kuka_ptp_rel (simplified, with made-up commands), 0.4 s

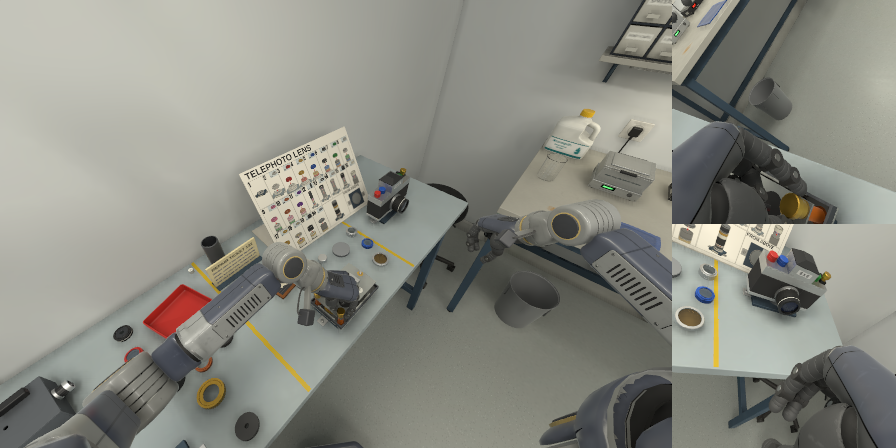R joints 86 73 -87 96 74 -58 -1, 484 -399 191, 0 0 -100, 99 17 0, 21, tips 14 29 124, 23 64 125, 7 65 125, -10 40 66, -21 39 60. L joints 18 40 -67 82 59 -68 -39, 432 -61 74, 0 0 -100, -8 100 0, 2, tips 2 -33 125, 27 -55 126, 7 -45 71, -9 -41 63, -22 -40 57. Torso joints 687. Base. Camera 114 -11 701, 70 -8 -71, -11 -99 0

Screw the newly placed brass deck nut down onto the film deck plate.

R: PTP_REL {A1 0.07, A2 0.01, A3 0.00, A4 0.11, A5 -0.02, A6 -0.01, A7 0.04}
L: PTP_REL {A1 0.07, A2 -0.04, A3 -0.03, A4 0.12, A5 -0.05, A6 -0.03, A7 0.03}
L: GRIP(15.0)
L: SET_thumb({thumb_x 12.4, thumb_y 9.1, thumb_z 0.1})
L: SET_index({index_x -11.8, index_y -8.0, index_z 0.0})
